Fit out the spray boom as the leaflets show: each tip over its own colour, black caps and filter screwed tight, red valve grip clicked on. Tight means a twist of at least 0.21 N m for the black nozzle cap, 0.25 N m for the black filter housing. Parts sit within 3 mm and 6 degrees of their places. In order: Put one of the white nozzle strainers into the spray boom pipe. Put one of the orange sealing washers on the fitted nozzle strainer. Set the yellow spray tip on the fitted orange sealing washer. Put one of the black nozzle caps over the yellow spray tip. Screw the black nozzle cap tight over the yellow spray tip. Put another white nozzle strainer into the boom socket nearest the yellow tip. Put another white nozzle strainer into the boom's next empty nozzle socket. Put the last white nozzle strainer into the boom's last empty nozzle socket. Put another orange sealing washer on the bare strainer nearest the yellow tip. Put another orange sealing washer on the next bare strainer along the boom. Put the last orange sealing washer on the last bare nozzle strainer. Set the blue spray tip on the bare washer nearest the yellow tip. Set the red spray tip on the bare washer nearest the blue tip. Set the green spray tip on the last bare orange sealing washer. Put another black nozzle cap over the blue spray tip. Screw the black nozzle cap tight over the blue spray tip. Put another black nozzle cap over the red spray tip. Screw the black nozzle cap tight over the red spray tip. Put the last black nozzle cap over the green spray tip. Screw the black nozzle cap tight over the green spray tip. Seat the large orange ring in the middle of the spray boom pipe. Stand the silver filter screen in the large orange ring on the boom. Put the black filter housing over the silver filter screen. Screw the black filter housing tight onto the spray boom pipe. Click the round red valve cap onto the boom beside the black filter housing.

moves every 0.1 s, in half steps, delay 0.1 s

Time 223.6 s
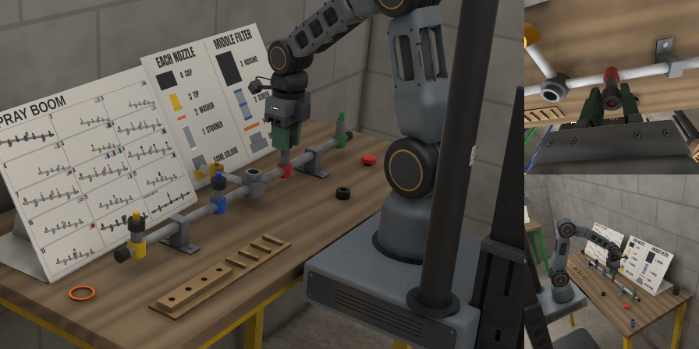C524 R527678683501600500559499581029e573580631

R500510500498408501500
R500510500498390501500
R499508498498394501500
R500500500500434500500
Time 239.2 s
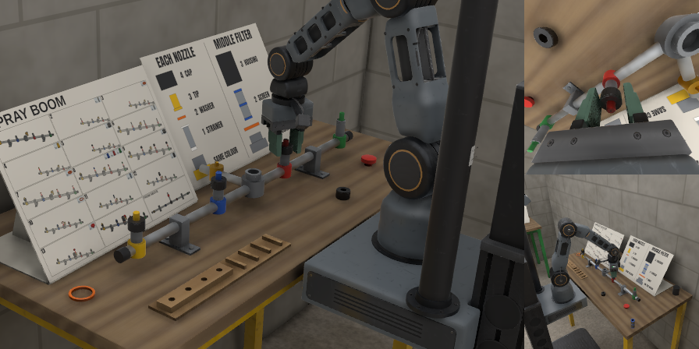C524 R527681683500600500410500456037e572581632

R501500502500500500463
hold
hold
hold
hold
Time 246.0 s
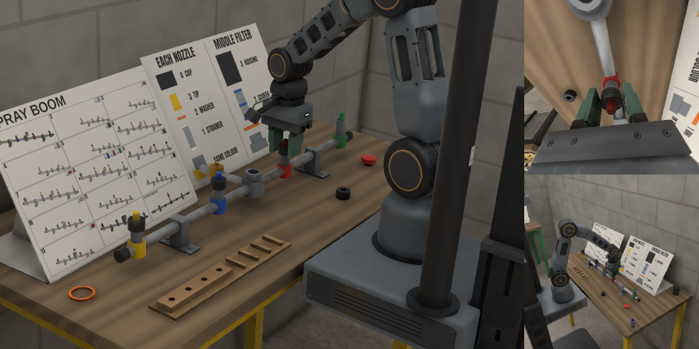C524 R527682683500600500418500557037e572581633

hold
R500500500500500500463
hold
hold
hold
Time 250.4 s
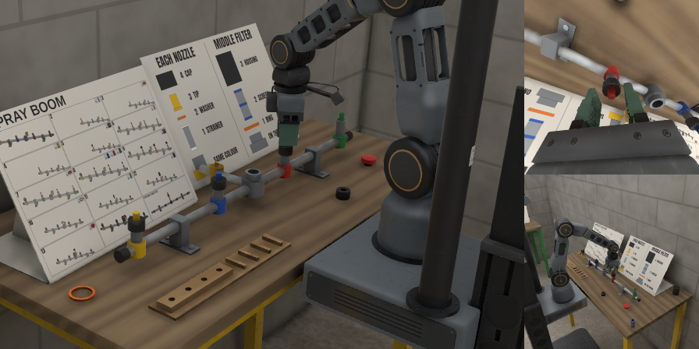C524 R528673683500600500507500400043e576579629

R520482496499446498500
R522494495499436498500
R523498493498434501500
R528500492498436501500
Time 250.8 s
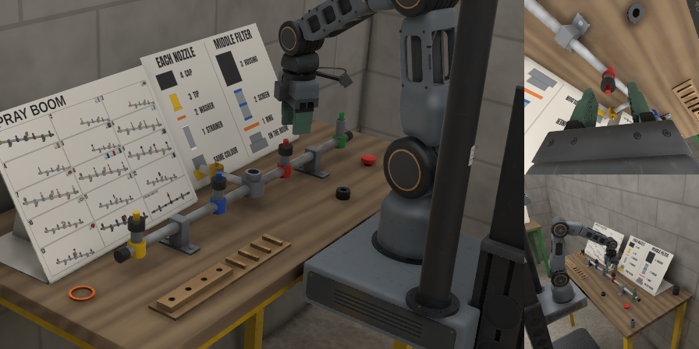C524 R533667682500600500542500409048e580578624

R530504492500436500500
R532508491500434500500
R532512491500436500500
R530514492499436498500
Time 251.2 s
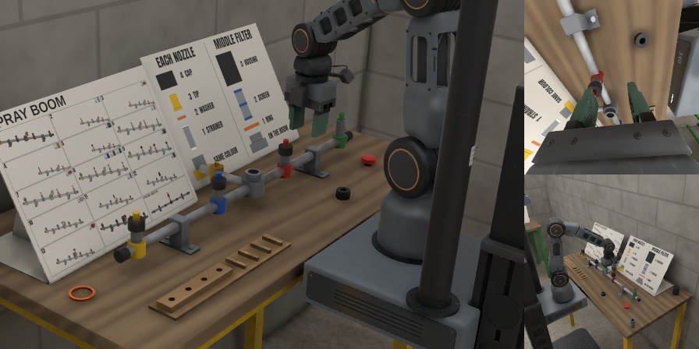C524 R539668680500600500579500439048e583577621

R529516494500434500500
R526520493500436500500
R525524492500436500500
R525530492500436500500
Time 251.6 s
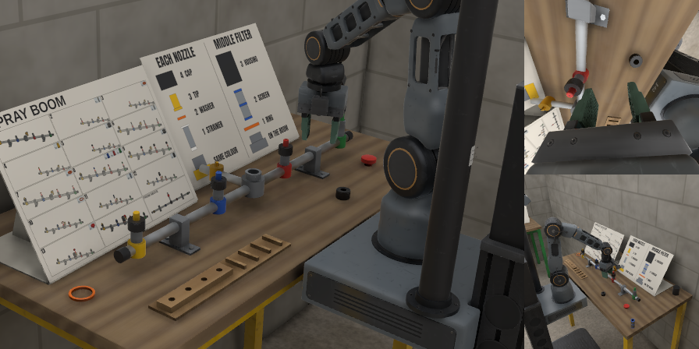C524 R546672679500600500599500483048e585577619

R528534492500434500500
R528536492499434498500
R528538492499436498500
R528538492500436500500
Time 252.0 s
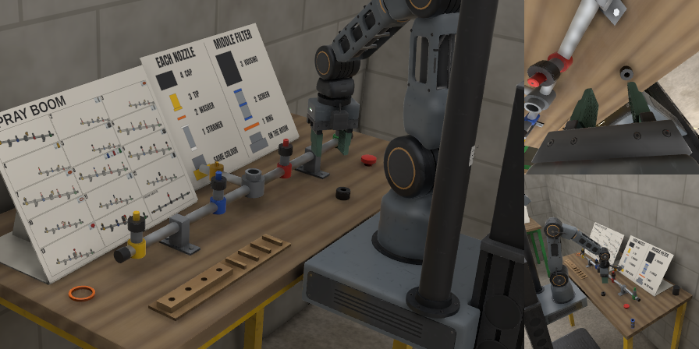C524 R551679677500600500595500532048e585577619

R528538492500436500500
R523532493500440500500
R517528496500448500500
R513538497500468500500
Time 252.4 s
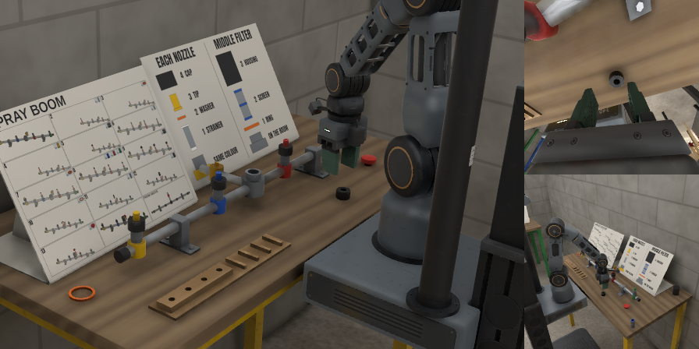C524 R557687676500600500570500571048e584577622

R510546497500488500500
R506530498
hold
R502500499
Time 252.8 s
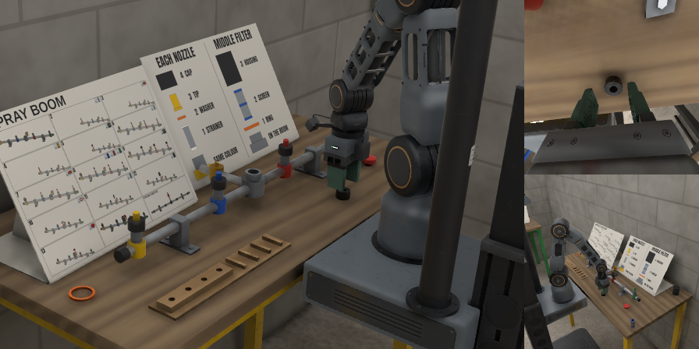C524 R559695675500600500559500581048e582578628

hold
hold
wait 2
R503514503
R504528505
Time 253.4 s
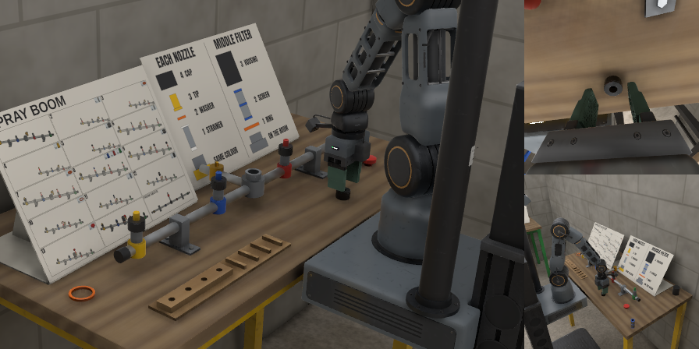C524 R559695675500600500559500581048e582578628

R503536503
R500534500
R500520500
R500506500
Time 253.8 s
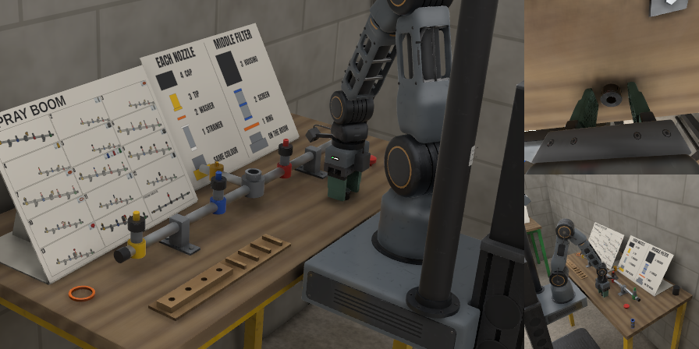C524 R560702675500600500559500581048e579580635

hold
hold
hold
R500500500500500500460
R500500500500500500460
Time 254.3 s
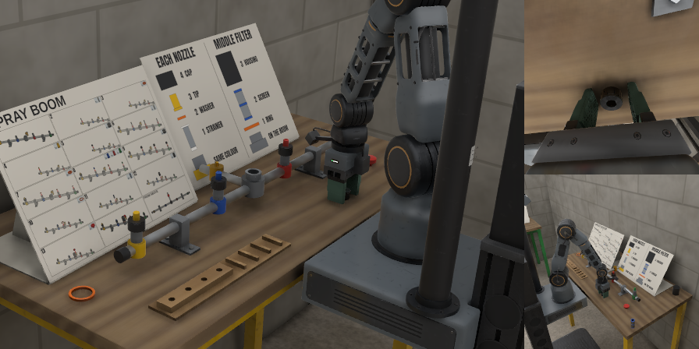C524 R560702675500600500559500581048e578580635

R500500500500500500460
R500500500500500500460
R500500500500500500466
hold
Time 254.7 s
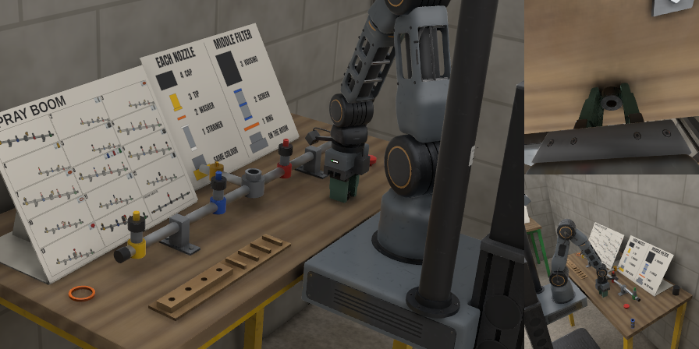C524 R560702675500600500559500581029e578580635

hold
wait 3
R501474504
R500446513
R500428537
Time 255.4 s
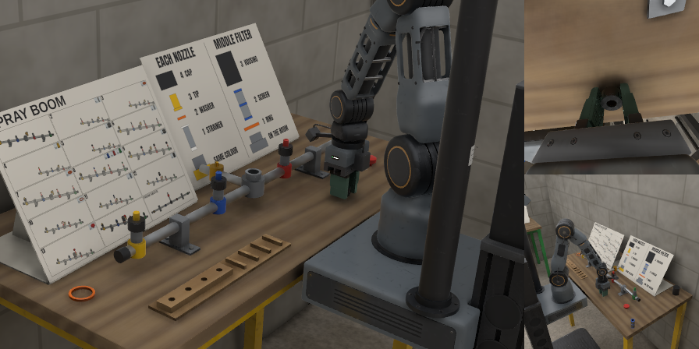C524 R560699676500600500559500581029e579580634

R501428562
R504428578
R504428584
R502436585
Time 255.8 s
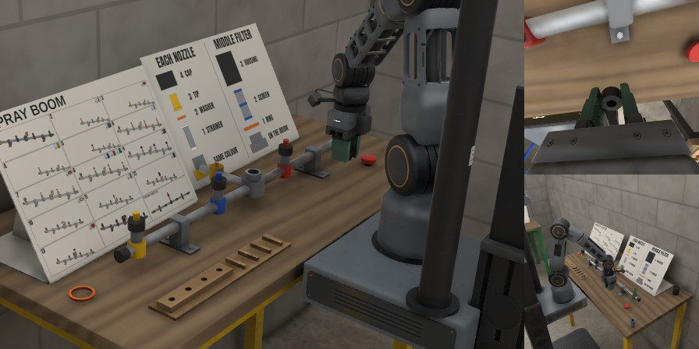C524 R560682690500600500559500581029e583578628

R502442591
R502452598
R504462602500500500500
R503474605
